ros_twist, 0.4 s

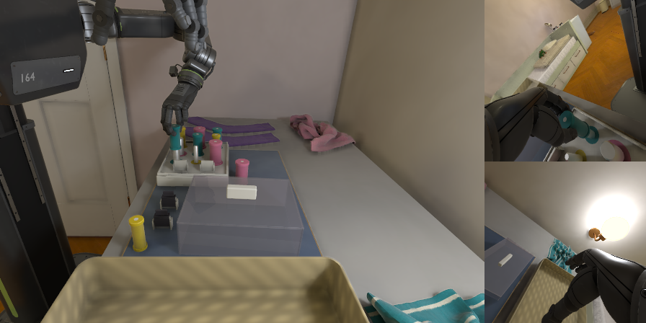R 502 -298 1134, 0 0 -100, 100 0 0, 81, tips 13 -10 103, 18 89 104, 3 90 105, -11 90 102, -24 88 86. L 384 57 910, -3 -2 -100, 26 97 -3, 19, tips 13 -23 105, 21 -54 105, 5 -53 105, -9 -36 47, -18 -35 42. Base. Camera 630 -569 1143, -10 90 -43, 99 13 5

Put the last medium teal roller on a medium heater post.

right_twist: {linear: {x: 0.000, y: 0.000, z: 0.000}, angular: {x: 0.00, y: 0.00, z: 0.00}}
right_gripper: {position: 0.081}
right_thumb: {thumb_x: 0.000, thumb_y: 0.000, thumb_z: 0.000}
right_index: {index_x: 0.000, index_y: 0.000, index_z: 0.000}
right_middle: {middle_x: 0.000, middle_y: 0.000, middle_z: 0.000}
right_ring: {ring_x: 0.000, ring_y: 0.000, ring_z: 0.000}
right_little: {little_x: 0.000, little_y: 0.000, little_z: 0.000}
left_twist: {linear: {x: 0.002, y: 0.001, z: -0.070}, angular: {x: 0.00, y: 0.00, z: 0.00}}
left_gripper: {position: 0.004}
left_thumb: {thumb_x: 0.000, thumb_y: 0.000, thumb_z: 0.000}
left_index: {index_x: 0.000, index_y: 0.000, index_z: 0.000}
left_middle: {middle_x: 0.000, middle_y: 0.000, middle_z: 0.000}
left_ring: {ring_x: 0.000, ring_y: 0.000, ring_z: 0.000}
left_little: {little_x: 0.000, little_y: 0.000, little_z: 0.000}
cmd_vel: {linear: {x: 0.000, y: 0.000}, angular: {z: 0.000}}
